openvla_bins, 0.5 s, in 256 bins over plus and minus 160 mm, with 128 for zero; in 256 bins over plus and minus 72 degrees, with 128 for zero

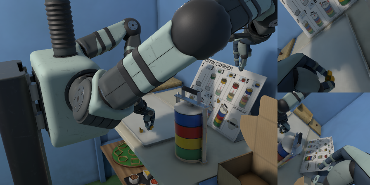R 284 -79 794, 7 86 51, -5 -51 86, 8, tips 13 25 104, 13 54 105, 5 37 62, -8 34 55. L 49 152 1251, 6 93 36, -55 33 -77, 3, tips 13 -28 104, 13 -51 105, 6 -37 57, -8 -34 51. Base. Camera 654, -6 -93 -36

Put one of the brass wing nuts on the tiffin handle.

128 128 128 128 128 128 27 128 128 128 128 128 128 128 128 128 128 128 128 143 68 55 128 137 131 0 128 128 128 128 128 128 128 127 126 128 127 125 128 128 128
